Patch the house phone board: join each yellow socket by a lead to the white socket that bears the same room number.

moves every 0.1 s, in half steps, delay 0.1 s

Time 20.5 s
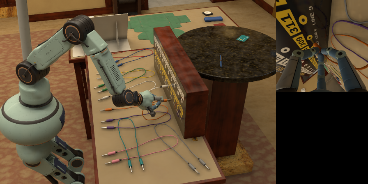C534 R514735577564552556424553538006t500483646i508501644m492501644e432629565

R521500504
R523500503
R524498502
R524498502
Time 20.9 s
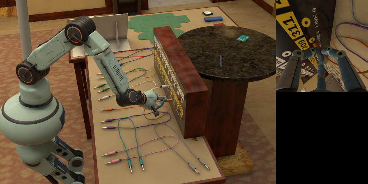C534 R518735577564552557424553537006t500483646i508501644m492502644e434631565

R530496503
R533498504
R533496504
R531500505
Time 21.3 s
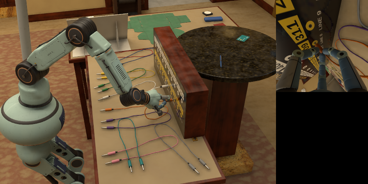C534 R522734577564552557424553537009t500483646i509506645m492506645e435632566

R529502506
R526504508
Ri485493492m513493493
Rm513493493
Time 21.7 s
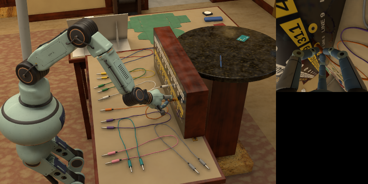C534 R525734578563552557423553537009t500483646i509506645m492506645e436633566

hold
hold
R500502504t500501500i505502502m493502502
R492502502i506503502m491502502
R491502501i506504502m491503502
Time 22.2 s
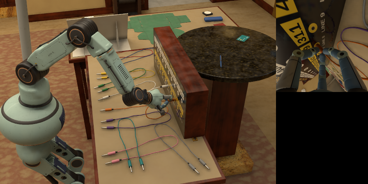C534 R524734578564552557424553537009t500483646i510506645m492506645e436633566

R492500498m496502501
R485492490500498500500i501500500m501500500
R477484481498494501500i499499500
R463474468492480502500
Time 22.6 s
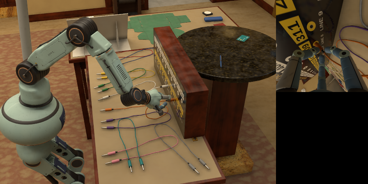C534 R522734577564552557424553537018t500484646i515509647m485508647e435632565

R451468459486462504500
R448472459478444506500
R451480464474432506500
R456488468470424504500
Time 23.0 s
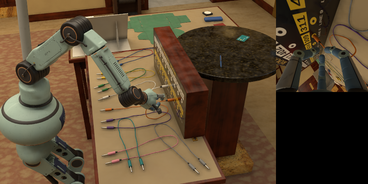C534 R512728570547559566416554511016t500484646i514508647m486508647e431629561

R462494474469422499500
R466498481472422496500
R466500485474422492500
R467504487477420488500
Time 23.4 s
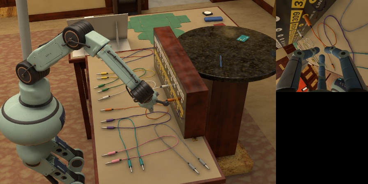C534 R502727564509574567427551454016t500484646i514508647m486508647e433633559

R468506489479418484500
R468508489484420481500
R469510490492422482500
R468512489499420482500
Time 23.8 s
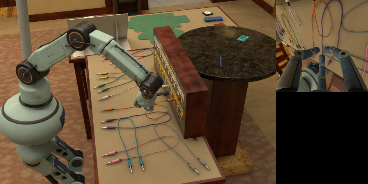C534 R494728561483584552473547416016t500484646i514508647m486508647e436635562

R466514490503420482500
R466514490508420486500
R466516490513422490500
R466522490516422495500
